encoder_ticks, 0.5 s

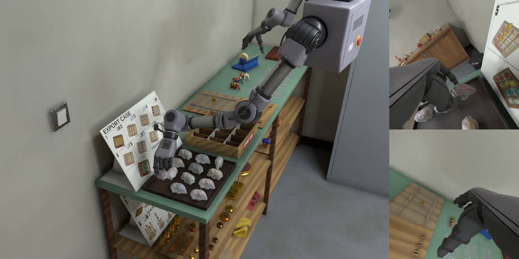R joints -47 140 122 8 -27 133, 508 -299 345, 0 0 -100, 100 0 0, 96, tips 15 -12 123, 26 105 124, 5 106 125, -16 106 122, -40 102 103. L joints 19 21 52 -23 -81 105, 431 595 85, -3 11 -99, 30 -95 -12, 14, tips 13 -27 124, 22 -67 125, 5 -44 67, -11 -40 59, -27 -38 55. Torso joints 670. Base. Camera -467 1587 1081, 51 -69 -51, -81 -59 0
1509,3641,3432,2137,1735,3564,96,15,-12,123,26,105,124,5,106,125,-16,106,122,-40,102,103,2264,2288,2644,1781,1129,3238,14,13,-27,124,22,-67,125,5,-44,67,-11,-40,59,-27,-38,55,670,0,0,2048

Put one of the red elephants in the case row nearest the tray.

1509,3641,3432,2136,1735,3564,96,15,-12,123,26,105,124,5,106,125,-16,106,122,-40,102,103,2043,2290,3038,1844,1204,2904,0,18,-49,117,20,-47,118,5,-45,63,-12,-41,56,-27,-40,51,670,0,0,2048
